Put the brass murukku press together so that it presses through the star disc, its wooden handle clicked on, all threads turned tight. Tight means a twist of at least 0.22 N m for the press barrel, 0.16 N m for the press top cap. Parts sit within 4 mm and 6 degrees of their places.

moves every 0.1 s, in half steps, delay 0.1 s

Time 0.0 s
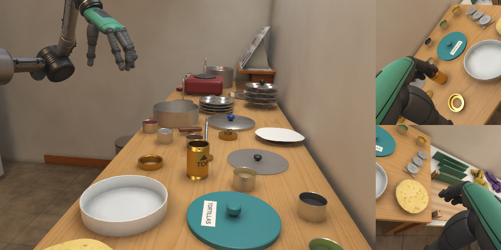C518 R419527357500600500585500447096t515488623i521606624m504606625r487607622l472604602e350491299 L450523437500600500415500552096t515512623i521394624m504394625r487393622l472396602e390531500

hold
B501503505
B503512516
B506525533
B508537548
B510546560
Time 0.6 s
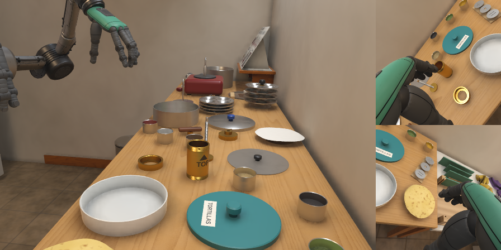C518 R425527366501600501588500453096t515488623i521606624m504606625r487607622l472604602e358491304 L450522449501600501412500547096t515512623i521394624m504394625r487393622l472396602e389531507

B511551568
B511554572
B510553571
B509549566
B509542557
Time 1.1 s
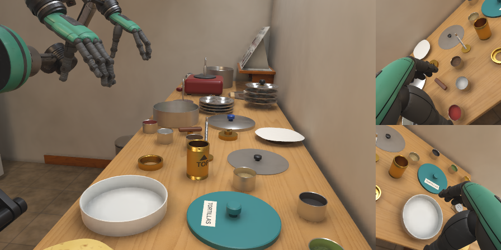C518 R447527417500600500597500476096t515488623i521606624m504606625r487607622l472604602e395491337 L451523504500600500403500524096t515512623i521394624m504394625r487393622l472396602e377531541

B507533544
B505522529
B502509513
L496494489
hold
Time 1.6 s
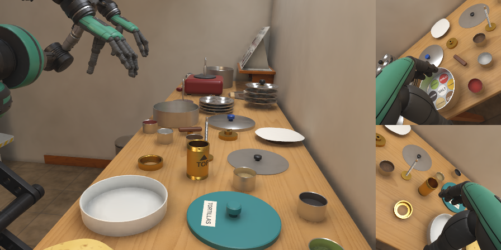C518 R452527442500600500599500488096t515488623i521606624m504606625r487607622l472604602e413491360 L446524529500600500401500512096t515512623i521394624m504394625r487393622l472396602e366531560

hold
R501500504
hold
hold
hold
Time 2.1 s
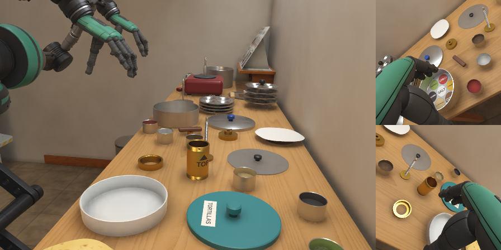C518 R452527441500600500599500487096t515488623i521606624m504606625r487607622l472604602e413491360 L446523528500600500401500512096t515512623i521394624m504394625r487393622l472396602e366531559

hold
hold
hold
hold
Ri501500500r500492501l500499501
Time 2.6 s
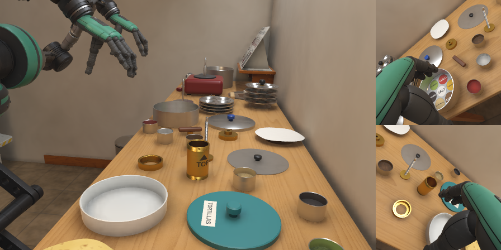C518 R451527441500600500599500487096t515488623i521606624m504606625r487607622l472604602e413491360 L446523527500600500401500512096t515512623i521394624m504394625r487393622l472396602e366531559

Ri502500500m501500500r500462496l502480507
Rm502500500r502438471l505448498
Ri502500500m502500500r502448450l507438471
Rr503476452l505461452
Rl502488465
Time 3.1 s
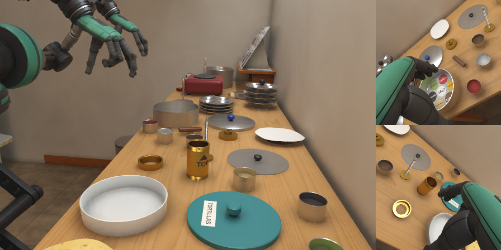C518 R451527441500600500599500487096t515488623i523605624m506606625r489544593l477550598e413491360 L446523527500600500401500512096t515512623i521394624m504394625r487393622l472396602e366531559

Rl500501484
hold
R498500500r500500499l500501497
R495504505505500503500
R490512512510500508500e501504496
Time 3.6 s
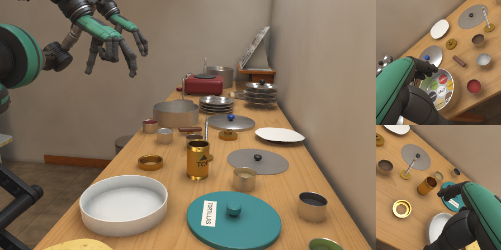C518 R451527441500600501599500487096t515488623i524605624m506606625r490540566l478539560e413491360 L446523527500600500401500512096t515512623i521394624m504394625r487393622l472396602e366531559

R484518522517500515500e501504496
R474524532527500521500e502510491
R463528542534502530500e505520485
R455528550542504539500e506520487
R446520555548508546500e505522483
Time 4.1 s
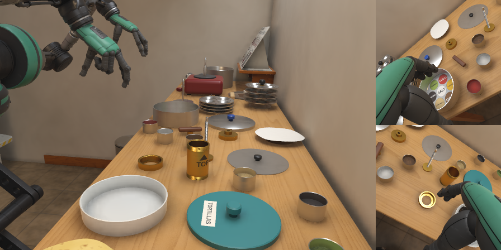C518 R444533450481595523597522489096t515488623i524605624m506606625r490540566l478539560e414493358 L446523527500600500401500512096t515512623i521394624m504394625r487393622l472396602e366531559

R437512561554512555500e504524481
R431498566559518564500e506532478
R431478566563526573500e506538476
R437460563565532583500e505540475
R452442556565538593500e502544469
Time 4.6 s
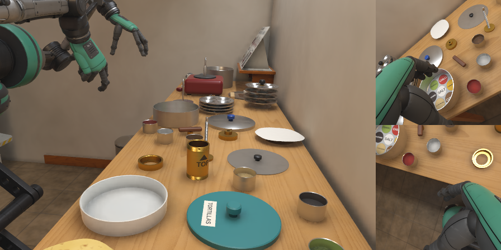C518 R426531468447550569569573500096t515488623i524605624m506606625r490540566l478539560e415500353 L446523527500600500401500512096t515512623i521394624m504394625r487393622l472396602e366530559

R475426548563544604500e502550471
R505414534561550614500e501552471
R536416517557554623500e498554470
R573424498554558630500e494552469
R606444477551560635500e492554469
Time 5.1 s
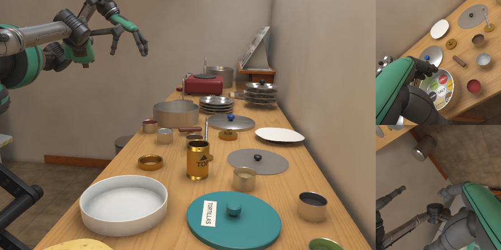C518 R427508479483461590486592537096t515488623i524605624m506606625r490540566l478539560e415512346 L446523527500600500401500512096t515512623i521394624m504394625r487393622l472396602e366531559

R630472456547562637500e488550468
R641506440544562640500
R644536423542562641500
R633568411541562637500
R613590402540562631500
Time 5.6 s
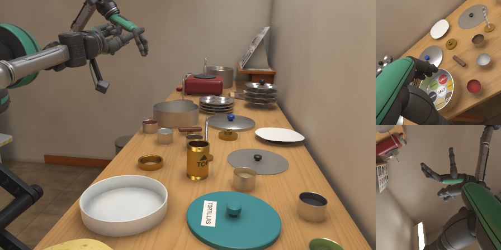C518 R465508463581474553449513585096t515488623i524605624m506606625r490540566l478539560e412523339 L446523527500600500401500512096t515512623i521394624m504394625r487393622l472396602e366531559

R589606401539562625500
R562616400535562617500e484528481
R534618404534560610500e484522481
R511614410530560602500
R492604418524556593500
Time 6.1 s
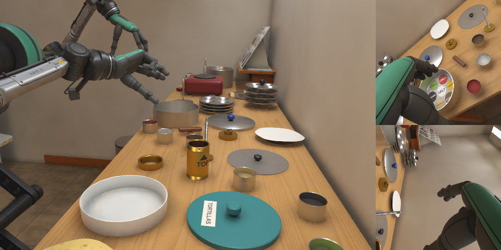C518 R483540436579560510520459589096t515488623i524605624m506606625r490540566l478539560e408532333 L446523527500600500401500512096t515512623i521394624m504394625r487393622l472396602e366531559

R476592427520552584500
R465578437517548574500
R461564446511542565500
R461552455506536554500
R464540464505530544500
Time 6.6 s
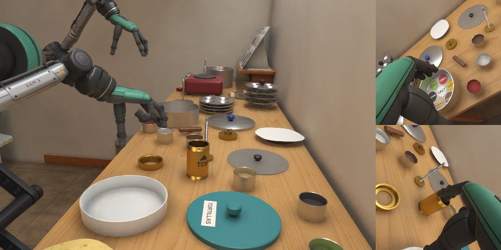C518 R473563419524597500576481562096t515488623i524605624m506606625r490540566l478539560e404536330 L446523527500600500401500512096t515512623i521394624m504394625r487393622l472396602e366531559

R470530473503524534500
R478520480501518526500
R486510489501510516500
R493504495
hold
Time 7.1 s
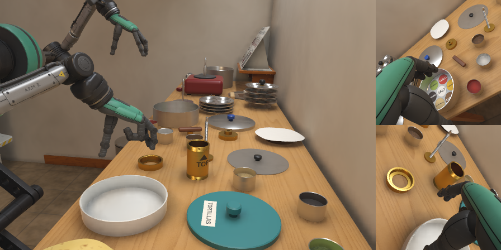C518 R466569413501600500588499548096t515488623i524605624m506606625r490540566l478539560e403537328 L446523527500600500401500512096t515512623i521394624m504394625r487393622l472396602e366531559

hold
R509498482t500501500i500497501m500499500
R519500464t500506501i500490501m500493500
R530502443t500512501i500486501m500488500
R536502432t500515501i500488500m500488500
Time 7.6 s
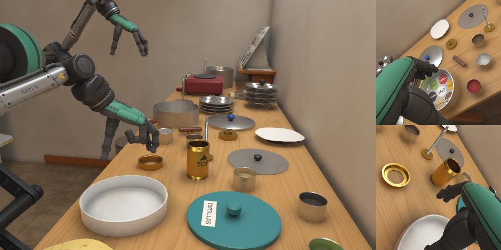C518 R468569409500600500588500548096t515490623i524601626m506604625r490540566l478539560e401537327 L446523527500600500401500512096t515512623i521394624m504394625r487393622l472396602e366531559

R541502419t500512500i500497500m500488500
R547504409t500505500i500496500m500495500
R551504405i500501500m501500500
R550504403t500507500i500496500m500498500r500500499l501500499
R550504401t500501500i500499500r499500500
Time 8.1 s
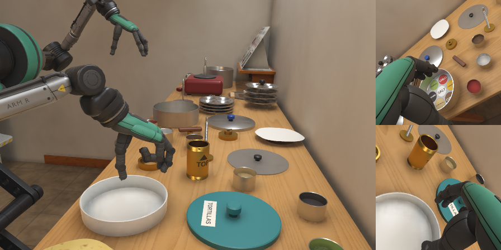C518 R479570388500600500588500548070t515505624i524589626m506590625r490540566l478539560e395537321 L446523527500600500401500512096t515512623i521394624m504394625r487393622l472396602e366531559

R550504403t500506500i500497500m500496500e495492493
R550502403498502500500t500498500i500499500m500499500r500500501
R550502403
R551504405
R551504405500500498500
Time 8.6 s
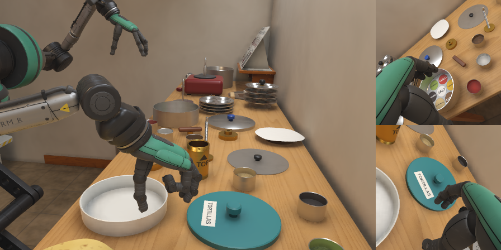C518 R492571362499600500588501548064t515508624i524587626m506587625r490540566l479539559e394536320 L446523527500600500401500512096t515512623i521394624m504394625r487393622l472396602e366531559

R549504405t500499500
R547502407
R543504418
R538508432
R527516450
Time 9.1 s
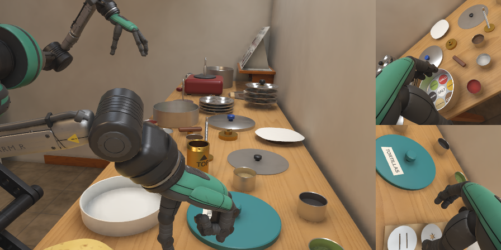C518 R504573338500600501588500548065t515507624i524587626m506587625r490540566l479539559e402535326 L446523527500600500401500512096t515512623i521394624m504394625r487393622l472396602e366531559

R516520466
R509514482
R503504493
hold
hold
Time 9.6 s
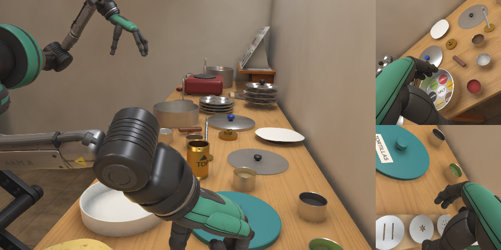C518 R508576330500600500588500548065t515507624i524587626m506587625r490540566l479539559e407533332 L446523527500600500401500512096t515512623i521394624m504394625r487393622l472396602e366531559

R499514496
R497530494
R497538494
R497538494
R500534498
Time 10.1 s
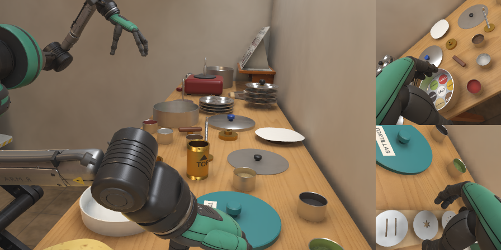C518 R508582329500600500588500548065t515507624i524587626m506587625r490540566l479539559e406536332 L446523527500600500401500512096t515512623i521394624m504394625r487393622l472396602e366531559

R500532500
R500526500
R500520500
R500512500
hold
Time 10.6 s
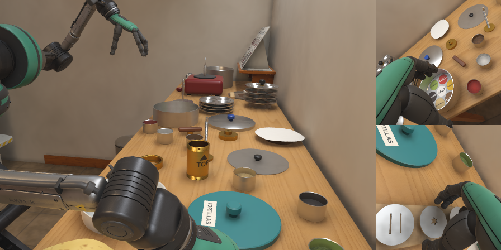C518 R508589329500600500588500548065t515507624i524587626m506587625r490540566l479539559e407539333 L446523527500600500401500512096t515512623i521394624m504394625r487393622l472396602e366531559

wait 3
Rt500502500i500498500m500497500
Rt500505500i500496500m500495500
Ri500496500m500495500
Rt500504500i500496500m500495500
Rt500504500i500496500
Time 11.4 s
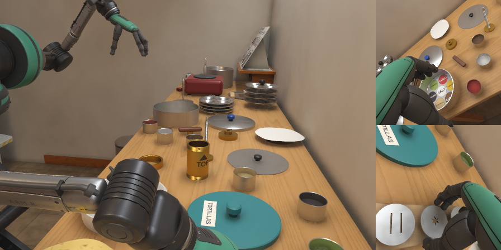C518 R508590329500600500588500548059t515509624i524584626m506584625r490540566l479539559e407539333 L446523527500600500401500512096t515512623i521394624m504394625r487393622l472396602e366531559

Ri500498500r500500499
Rt500505500i500498500m500498500r500500497l500500498
Rm500497500
Ri500497499m500497499r500500497l500500497
Rt500505499m500496499r500500497
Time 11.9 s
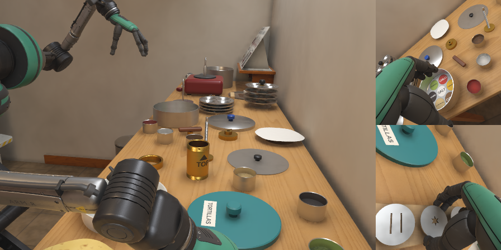C518 R508590329500600500588500548053t515513625i524581626m506580626r490540564l479539558e407539333 L446523527500600500401500512096t515512623i521394624m504394625r487393622l472396602e366531559

Rl500501498
Ri499498500r500501498l500501498
hold
hold
R498480502
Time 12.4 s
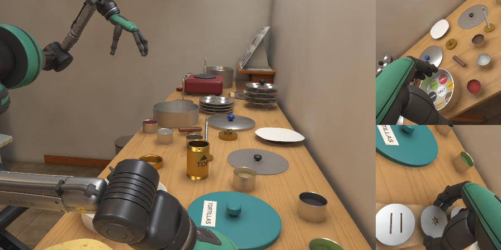C518 R508590329500600500588500548052t515513624i524580625m506580625r490541560l478540554e407539333 L446523527500600500401500512096t515512623i521394624m504394625r487393622l472396602e366531559

R496460509e493482483
R491448528
R485450550
R478466576
R473480591
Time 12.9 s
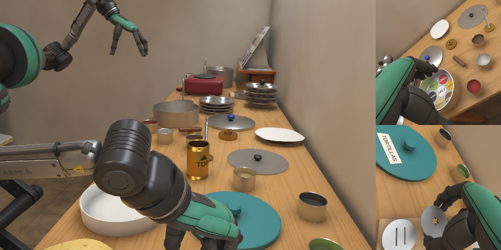C518 R506581335500600500588500548052t515513624i523580625m506580625r490541560l478540554e403536329 L446523527500600500401500512096t515512623i521394624m504394625r487393622l472396602e366531559

R469490602
R468492606
R470492608e495498495
R470490606
R469490604
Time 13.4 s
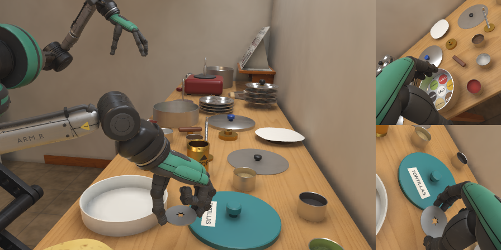C518 R498577363500600499588500547052t515513624i523580625m506580625r490541560l478540554e399538324 L446523527500600500401500512096t515512623i521394624m504394625r487393622l472396602e366531559

R470494606
R472492605
R470492606
R469492604e526496528
R470492606e529494533
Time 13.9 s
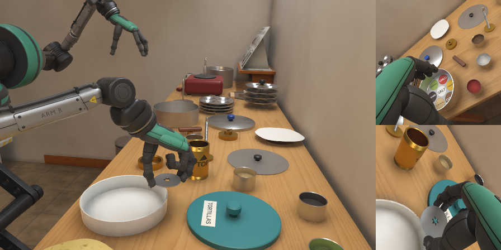C518 R490575391500600500588500547052t515513624i523580625m506580625r490541560l478540554e402539328 L446523527500600500401500512096t515512623i521394624m504394625r487393622l472396602e366531559

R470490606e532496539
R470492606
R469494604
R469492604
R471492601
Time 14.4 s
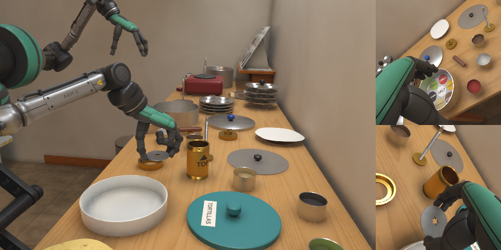C518 R484574416500600500588500547052t515513624i523580625m506580625r490541560l478540554e410538338 L446523527500600500401500512096t515512623i521394624m504394625r487393622l472396602e366531559

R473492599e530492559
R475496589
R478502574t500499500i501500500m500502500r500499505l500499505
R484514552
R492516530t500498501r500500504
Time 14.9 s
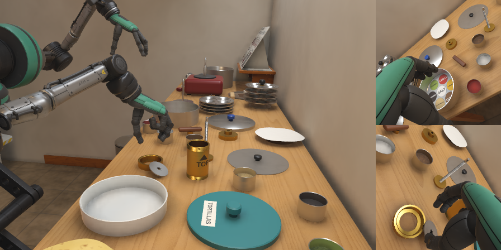C518 R476573442500600499588500548047t515516624i524578625m506578625r490540563l478540557e417537353 L446523527500600500401500512096t515512623i521394624m504394625r487393622l472396602e366531559

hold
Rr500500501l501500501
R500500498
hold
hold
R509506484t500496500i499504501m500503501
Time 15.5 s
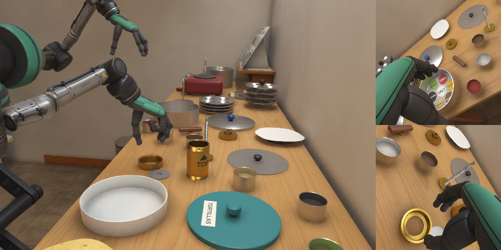C518 R476575444500600500588500548049t515515625i524579625m506579625r490540566l479539560e418539356 L446523527500600500401500512096t515512623i521394624m504394625r487393622l472396602e366531559

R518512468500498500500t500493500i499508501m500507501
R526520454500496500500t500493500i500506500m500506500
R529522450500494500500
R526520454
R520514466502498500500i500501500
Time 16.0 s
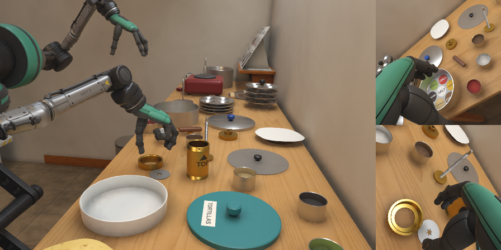C518 R480579436500600500587500550063t515508625i524586626m506586625r490540566l479539560e416540351 L446523527500600500401500512096t515512623i521394624m504394625r487393622l472396602e366531559

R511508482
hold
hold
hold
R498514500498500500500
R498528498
